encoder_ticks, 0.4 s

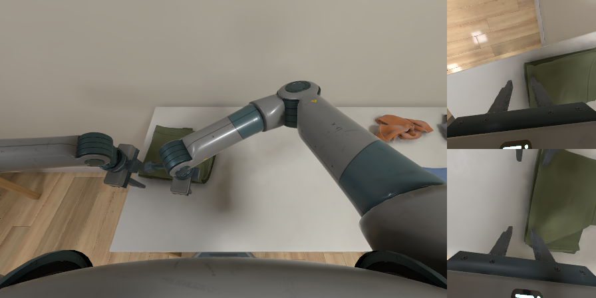R joints 76 -2 -105 114 -119 85 37, 396 129 872, 17 5 -98, 98 -12 17, 50. L joints 73 67 -103 137 55 -70 -21, 419 308 871, 16 -5 -99, 98 -12 17, 50. Torso joints 774. Base. Head 0 55. Camera 127 3 1488, 57 0 -82, 0 -100 0
2914,2025,857,3346,695,3020,2466,50,2881,2812,871,3605,2673,1248,1814,50,774,0,0,2048,2049,2674

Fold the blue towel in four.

2933,2085,896,3411,770,3013,2453,50,2929,2838,889,3615,2800,1203,1762,50,773,0,0,2048,2049,2673
